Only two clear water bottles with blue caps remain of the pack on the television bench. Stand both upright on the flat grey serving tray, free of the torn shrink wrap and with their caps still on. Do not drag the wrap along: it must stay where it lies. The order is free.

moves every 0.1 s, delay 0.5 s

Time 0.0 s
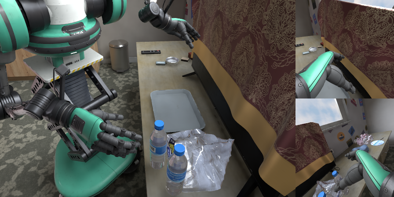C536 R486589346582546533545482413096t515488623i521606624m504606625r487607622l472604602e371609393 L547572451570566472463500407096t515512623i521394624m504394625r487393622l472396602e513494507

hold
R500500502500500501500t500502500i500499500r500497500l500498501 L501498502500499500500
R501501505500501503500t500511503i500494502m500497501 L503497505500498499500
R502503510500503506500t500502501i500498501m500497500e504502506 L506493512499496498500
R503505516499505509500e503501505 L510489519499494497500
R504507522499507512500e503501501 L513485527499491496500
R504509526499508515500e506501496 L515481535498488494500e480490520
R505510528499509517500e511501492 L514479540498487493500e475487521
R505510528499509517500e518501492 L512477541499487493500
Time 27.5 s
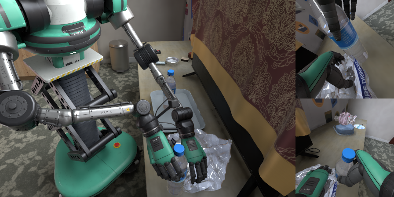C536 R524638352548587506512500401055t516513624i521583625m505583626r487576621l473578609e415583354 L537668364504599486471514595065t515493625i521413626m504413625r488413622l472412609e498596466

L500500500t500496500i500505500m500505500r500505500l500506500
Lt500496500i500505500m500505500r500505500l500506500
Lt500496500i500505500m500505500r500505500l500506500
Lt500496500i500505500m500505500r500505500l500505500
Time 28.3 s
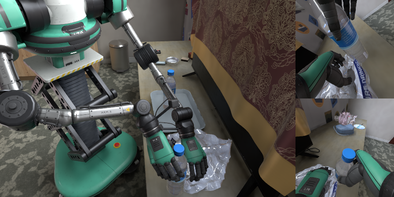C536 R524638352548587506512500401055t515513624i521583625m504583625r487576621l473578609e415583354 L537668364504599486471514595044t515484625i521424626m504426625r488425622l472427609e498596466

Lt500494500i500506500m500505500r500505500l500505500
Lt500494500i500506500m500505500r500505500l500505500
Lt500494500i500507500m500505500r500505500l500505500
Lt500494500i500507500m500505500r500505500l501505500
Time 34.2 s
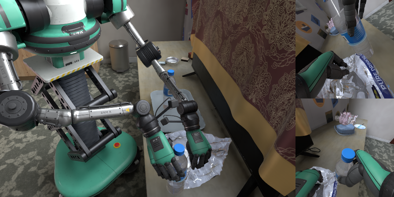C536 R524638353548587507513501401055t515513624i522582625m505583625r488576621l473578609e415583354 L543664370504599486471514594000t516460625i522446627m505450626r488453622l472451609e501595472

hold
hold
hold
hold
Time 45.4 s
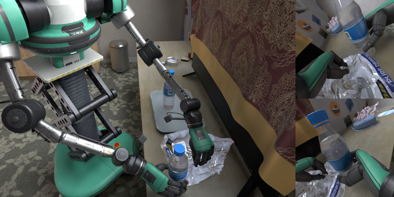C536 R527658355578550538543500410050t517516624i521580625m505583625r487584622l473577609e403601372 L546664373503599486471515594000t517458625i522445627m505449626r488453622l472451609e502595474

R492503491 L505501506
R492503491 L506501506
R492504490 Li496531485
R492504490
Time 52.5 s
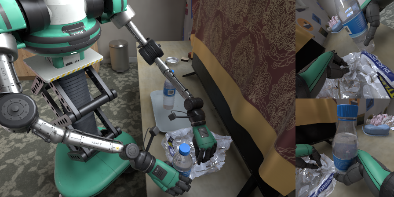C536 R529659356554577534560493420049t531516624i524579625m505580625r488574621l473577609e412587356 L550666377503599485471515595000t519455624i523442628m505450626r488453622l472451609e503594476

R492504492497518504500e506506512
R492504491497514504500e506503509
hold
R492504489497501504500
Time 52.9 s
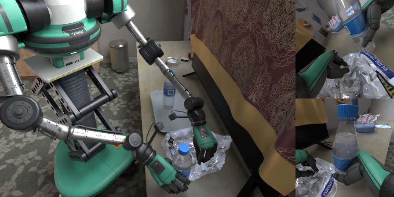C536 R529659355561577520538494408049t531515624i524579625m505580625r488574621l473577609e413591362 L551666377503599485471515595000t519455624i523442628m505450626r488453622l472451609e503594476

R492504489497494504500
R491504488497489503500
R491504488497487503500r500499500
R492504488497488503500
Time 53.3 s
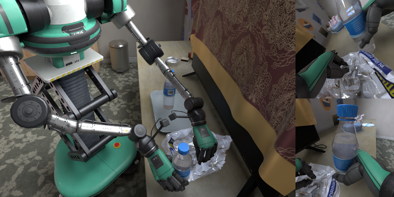C536 R529659356563577508520495402049t531514624i524578625m505579625r488573621l473577609e415593366 L551666377503599485471515595000t519454624i523441628m505450626r488453622l472451609e503594476

R493504488497490503500
R493504488496494503500
hold
hold
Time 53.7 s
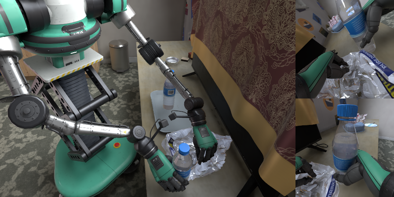C536 R529659356562577516532494405049t532515624i524578625m505579625r488573621l473577609e412592362 L551666378503599485471515595000t520454624i523441628m505450626r488453622l472451609e503594476

L508499506
L505499504
L502500501
L499500497
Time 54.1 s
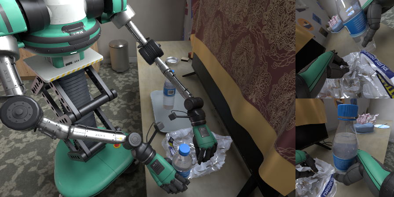C536 R529659356559577523544494410049t533515624i523578625m505579625r488573621l473577609e411590360 L550666378503599485471515595000t520454624i523441628m505450626r488453622l472451609e503594476

L497500495
R494504492 L495499494
L493500493
R496503495t492541487r501496500 L492500492
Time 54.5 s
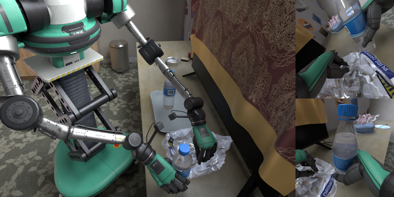C536 R529659355559577523544493410049t532515624i523578625m505579625r488573621l473577609e411590360 L550666377503599486471515595000t520454624i523441628m505450626r488453622l472451609e503594476

R498501497 L491500491
R500500499 L490500491
R501499500t497532492i498484497m500491498r500495499 L492501493
R500499500500500501500t499511499i499495500m500497500r500498500 L495500496
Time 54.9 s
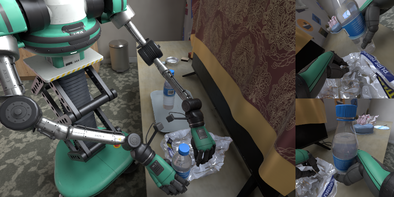C536 R528659354559578522544492410049t529515624i523578625m504580625r487574621l473577609e411590359 L548666375504599486471515595000t519454624i523442628m505450626r488453622l472451609e502595474

R500499500t500499500i500501500m500501500r500501500l500501500
R500499500t500499500i500501500l500502500 L499499499
Rt500499500i500502500m500502500r500502500l500503500
Rt500499500i500502500m500502500r500503500l500503500
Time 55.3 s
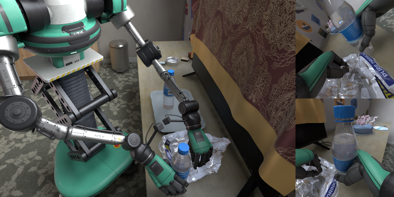C536 R528659354558579521543492410049t527515624i523578625m504580625r487576621l473577609e411590359 L544666371504599486471514594000t519454624i522442628m505451626r488453622l472451609e500596472

Rt498495500i500505500m500506500r500508500l500507500
Rt492489500i499511500m500511500r501512500l500512499
Rt490487500i499512500m500512500r501514500l500513498
Rt491492500i498508500m500507500
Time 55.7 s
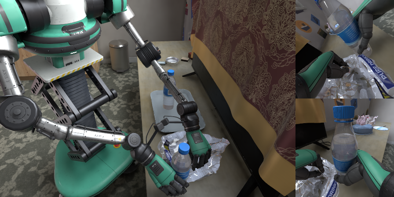C536 R528659353557579521543492410054t528512624i523580625m504582625r487577621l473578609e411590359 L543666371504599487471514595000t519454624i522442628m505451626r488453622l472451609e500596472

Rt495498500m500501500
Rt497501500i499500500
Rt498499500i500501500m500501500r500502500l500502499
R500499500501500499500r500502500
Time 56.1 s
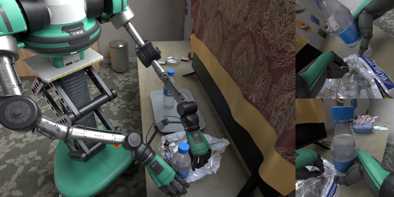C536 R528659353557579521543492410070t523505625i523589626m504590625r487587622l473589609e411590359 L543666370504599486471514595000t519454624i522442628m505451626r488453622l472451609e500596472

R500499500502499498500
R499500499504498497500i500501500
R499500499506497496500l500499501
R499500499508497495500
R499500499508497494500l499500500e496500497
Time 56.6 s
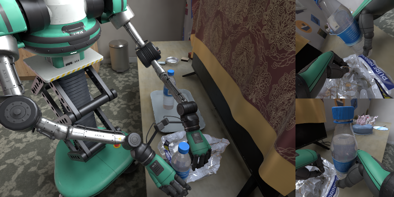C536 R528659353557579521543492410080t515499625i521594626m504595625r488594622l473595607e411590359 L543666371504599486471514594000t519454624i522442628m505451626r488453622l472451609e500596472

R499500499506498495500l500501500
R499500499503499497500
hold
hold
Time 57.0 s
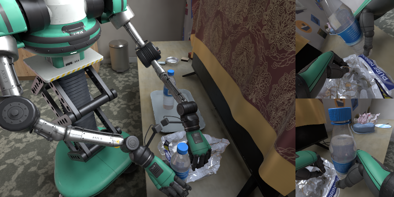C536 R528658354561574528546496411082t515498624i521595626m504596625r488595621l473596606e409590358 L543666370504599486471514595000t519454624i522442628m505451626r488453622l472451609e500596472

hold
hold
Rt500502500i500498500m500498500r500498500l500498501
Rt500505500i500496500m500495500r500495500l500495502
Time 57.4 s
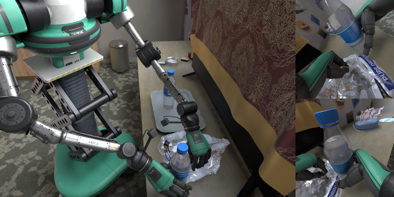C536 R527658353564568535548500412082t515498624i521595626m504596625r488595621l473596607e408590358 L543666370504599486471514595000t519454624i522442628m505451626r488453622l472451609e500596472

Ri500496500m500495500r500495500
Rt500504500i500496500m500495500r500495500l500495501
Rt500504500i500496500m500495500r500495500l500495501
Rt500504500i500496500m500495500r500495500l500495500
Rt500504500i500496500m500495500r500495500l499495500
Rt500504500i500495500m500495500r500495500l499496500
Rt500504500i500495500m500495500r500495500l500495500
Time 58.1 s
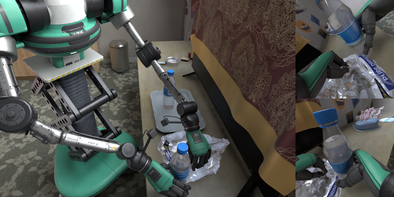C536 R527658353564568535548500412074t515503625i521592626m504591625r488591621l473591609e408590358 L543666370504599486471514595000t519454624i522442628m505451626r488453622l472451609e500596472

Rt500499500i500495500m500495500r500495500l500495500
Ri500495500m500495500r500495500l500495500
Ri500495500m500501500r500495500l500495500
Ri500495500m500501500r500495500l500495500
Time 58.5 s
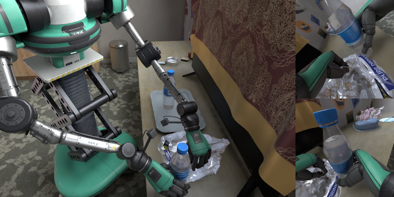C536 R527658353564568535548500412064t515507625i521587625m504585625r488585621l473583609e408590358 L543666370504599486471514595000t519454624i522442628m505451626r488453622l472451609e500596472

Ri500495500r500501500l500495500
Rt500515499i500494499m500495499r500499500l500502500
Rt501531496i500487498m500491498r500497499
R500499501t503544490i499480495m500488497r500494499
R500496500502500499500i499479495
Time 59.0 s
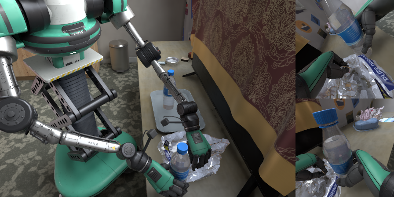C536 R528658353564568535548500412060t515506624i521579626m504581625r488578622l472576609e408590358 L543666370504599486471514595000t519454624i522442628m505451626r488453622l472451609e500596472

R499492499504500497500t503543489i499476494m500485497l500497500
R499488498506500494500r501493499l500496500
R498485498508500491500m501484497
R498486499509500490500i499478495r501492499 L501499501
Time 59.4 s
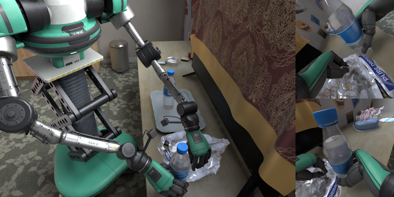C536 R528658353564568535548500412055t516509624i521577625m504580625r487578621l472576609e408590358 L543666370504599486471514595000t519454624i522442628m505451626r488453622l472451609e500596472

R499490500509500490500 L502500501
R499493500509499491500 L503501500
R499495500510500491500t501540489 L502501500
R500494500510500490500 L502500500
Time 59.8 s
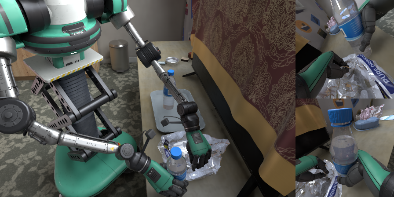C536 R527655353568562539548503412051t516512624i521575625m503580625r487579622l472574609e405592358 L543666370504599487471514595000t519454624i522442628m505451626r488453622l472451609e500596472

R499496501509500490500 L502500500
R500496502509500491500 L502500500
R500497502509500491500
R501497502509500491500
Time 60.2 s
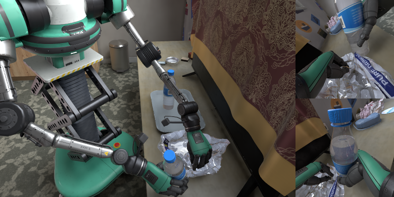C536 R527651353575546547550507413051t516512624i522575625m503580625r487578622l472573609e401596362 L544666370504599486471514595000t519454624i522442628m505451626r488453622l472451609e500595471

R501497502509500491500 L500500501
R501496502510500491500
R500497502509500491500
R500496501506500494500
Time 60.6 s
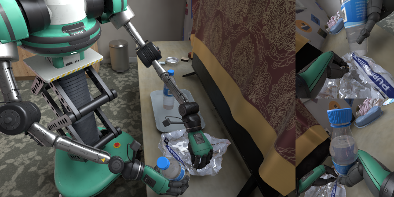C536 R528649353580528552551512415050t515512624i522575625m503580626r487579622l472573609e402600369 L545666370504599486471514595000t519454624i522442628m505451626r488453622l472451609e501595471

R500495500504500497500
R500493499
R499493499500500499500t506540490
R498492499
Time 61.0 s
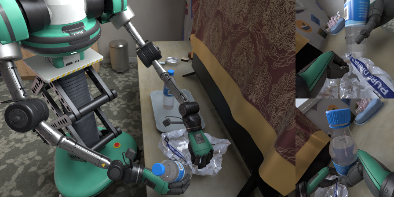C536 R528648354583510555553516417050t513512624i522575625m503580626r487579622l472573609e406602374 L545666370504599486471515594000t519454624i522442628m505451626r488453622l472451609e501595471

R498492499
R498492499
R498493498t507539490i498481495m501484496
R498492497
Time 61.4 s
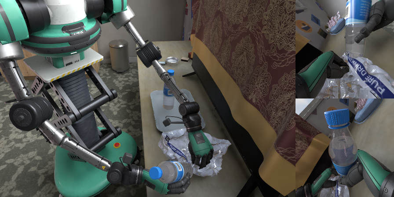C536 R528647354584504555553518417050t512512624i522574625m503580626r486580622l472573609e406602374 L545666370504599486471515594000t519454624i522442628m505451626r488453622l472451609e501595471

R498492498
R498493498
Rt508540489r503490498
hold
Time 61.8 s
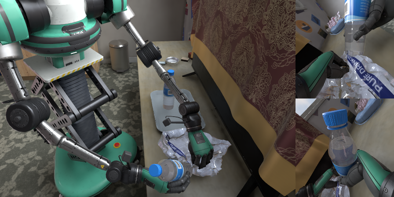C536 R528645354584504555553517417049t512513624i521573625m503580626r486580622l472573609e404602373 L545666370504599486471515594000t519454624i522442628m505451626r488453622l472451609e501595471

hold
Rt509539489r502491499l500498500
hold
hold
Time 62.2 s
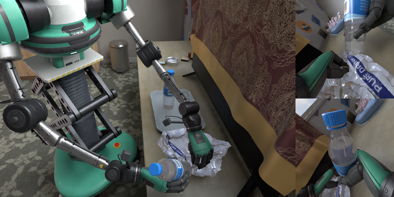C536 R527643353584504555553517417049t512513624i520573625m503580626r486580622l472573609e403602373 L545665369504599485471515594000t519454624i522442628m505451626r488453622l472451609e501595471

Rl499500500
hold
R499495499502500499500
R499494499503500498500
R499493499503500497500l501500500
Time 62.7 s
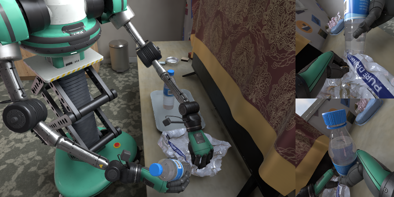C536 R527643353584504555553517417048t514513624i520574625m503580626r487580621l472572609e403602373 L545665369504599485471515594000t519454624i522442628m505451626r488453622l472451609e501595471

R499492499503500497500
R500492499503500497500
R500491499504499496500
R500491499504499496500
R500490499504500496500t505539489i501480495m501486497r501494500l501499500
